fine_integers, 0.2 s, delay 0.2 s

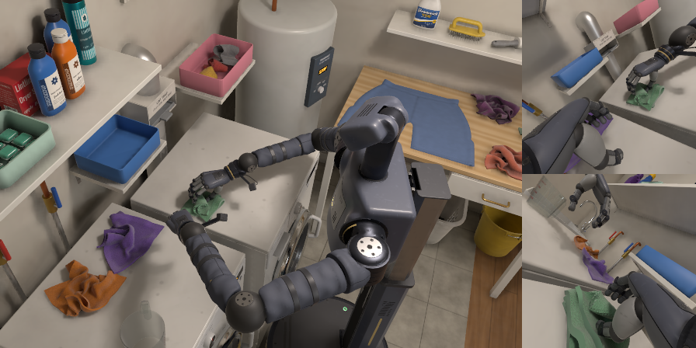R 568 -227 895, 51 20 -84, 68 50 53, 46, tips 15 15 124, 21 76 126, 4 77 125, -13 77 122, -28 79 110. L 572 -5 993, 0 -25 -97, -58 79 -21, 56, tips 15 -11 124, 21 -82 125, 4 -82 125, -13 -82 122, -28 -85 109. Base. Camera 344 934 2224, 1 -70 -71, -100 -7 6
56813,-22680,89485,12708,23873,6158,4626,1499,1521,12428,2145,7637,12561,364,7657,12528,-1284,7688,12158,-2763,7902,10960,57151,-532,99272,9228,-28944,3725,5580,1483,-1136,12418,2143,-8223,12528,417,-8209,12524,-1289,-8219,12186,-2778,-8499,10939,0,0,0

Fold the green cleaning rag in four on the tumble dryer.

57512,-22123,89632,12418,23132,7362,3966,1470,1771,12424,2144,7188,12561,367,7252,12525,-1283,7340,12158,-2764,7740,10958,57224,-519,99245,9227,-28940,3722,5569,1486,-1124,12417,2141,-8241,12529,420,-8214,12520,-1287,-8236,12188,-2758,-8443,10926,0,0,1
